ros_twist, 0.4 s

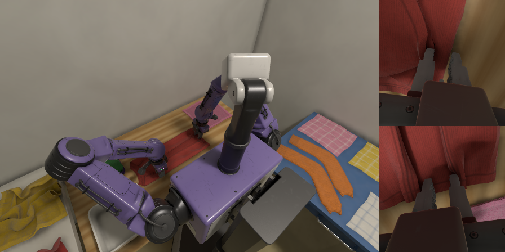R 419 -201 27, 15 0 -99, 99 -1 15, 23. L 337 115 29, 0 0 -100, -100 -1 0, 23. Base. Camera -107 278 865, 54 -42 -73, -61 -79 1

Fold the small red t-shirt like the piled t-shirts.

right_twist: {linear: {x: 0.036, y: -0.023, z: 0.099}, angular: {x: 0.02, y: 0.18, z: -0.45}}
right_gripper: {position: 0.032}
left_twist: {linear: {x: 0.002, y: -0.032, z: 0.107}, angular: {x: 0.00, y: 0.00, z: 0.45}}
left_gripper: {position: 0.031}
cmd_vel: {linear: {x: 0.000, y: 0.000}, angular: {z: 0.000}}
